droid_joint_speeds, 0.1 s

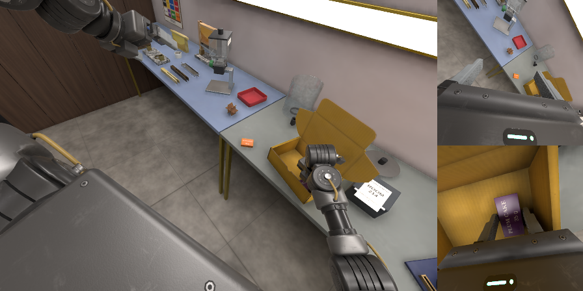R joints 36 -6 -35 72 10 -100 -123, 613 -67 22, 22 -14 -97, -55 -84 0, 54. L joints 11 110 19 134 -66 -5 -9, 460 467 458, 77 4 -64, 32 -89 33, 110. Torso joints 771. Base. Camera 116 42 664, 55 35 -76, 54 -84 0

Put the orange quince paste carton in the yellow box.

[0.09, 0.10, -0.21, 0.32, 0.00, -0.27, 0.14, 0.51, -0.11, -0.37, -0.15, 0.09, 0.09, -0.42, -0.48, 0.36, -0.001, 0.000, 0.000, 0.00]
